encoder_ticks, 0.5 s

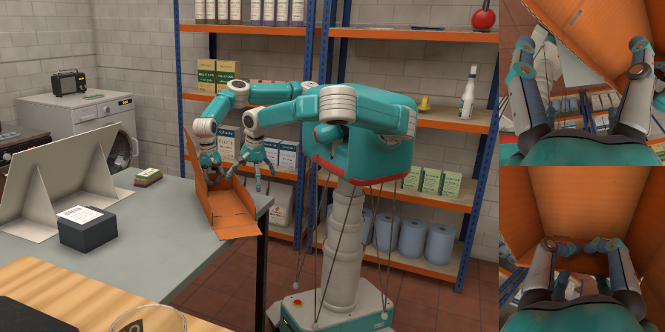R joints 94 31 -94 66 109 -78 98, 532 -117 840, -14 1 -99, 65 -76 -10, 12, tips 0 -12 118, 13 0 117, 0 14 119, -13 0 119. L joints 106 43 -96 97 -67 60 63, 457 59 917, -2 -22 -98, 100 -8 0, 126, tips 0 80 119, 80 0 119, 0 -80 119, -79 0 119. Torso joints 376. Base. Camera 976 1266 1424, -37 -87 -34, -92 39 2
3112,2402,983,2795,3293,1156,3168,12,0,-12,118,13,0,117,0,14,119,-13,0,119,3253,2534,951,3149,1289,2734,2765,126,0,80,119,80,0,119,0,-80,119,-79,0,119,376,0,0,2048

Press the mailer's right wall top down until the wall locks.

3111,2402,983,2794,3293,1157,3167,0,0,-2,112,0,0,109,0,-7,105,6,0,106,3347,2302,943,3067,1295,2823,2927,126,0,81,118,80,0,119,0,-81,118,-79,0,119,376,0,0,2048
